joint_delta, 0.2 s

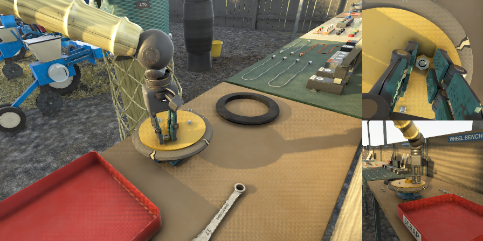R joints 96 37 62 100 -89 -66 -112, 743 -143 109, 0 0 -100, -10 -99 0, 24. Torso joints 800. Base. Camera 1199 -282 462, -77 32 -55, 42 90 -7

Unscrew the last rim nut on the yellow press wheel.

R501500499500501501755500 B500500500
